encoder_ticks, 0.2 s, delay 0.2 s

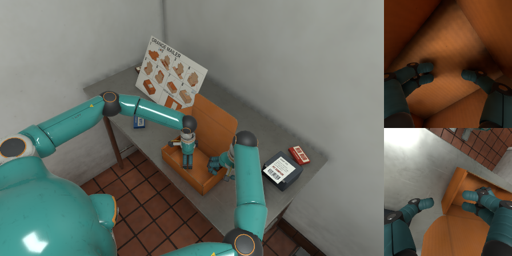R joints 95 52 -68 77 101 -87 -73, 556 -144 142, -3 20 -98, -48 86 19, 48, tips 0 -33 129, 12 32 131, -12 32 130. L joints 99 32 -92 64 99 -72 -82, 568 67 2, 0 -1 -100, 68 73 0, 48, tips 0 32 130, 12 -32 130, -12 -33 130. Torso joints 464. Base. Camera 115 -438 972, 46 49 -74, 74 -67 2
3124,2638,1278,2921,3196,1057,1212,48,0,-33,129,12,32,131,-12,32,130,3170,2407,997,2772,3171,1232,1116,48,0,32,130,12,-32,130,-12,-33,130,464,0,0,2048

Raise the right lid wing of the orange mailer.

3100,2659,1314,2872,3202,1113,953,48,0,-33,130,12,32,131,-12,32,130,3166,2400,991,2764,3165,1237,1117,51,0,34,132,12,-36,133,-12,-32,132,462,0,0,2048
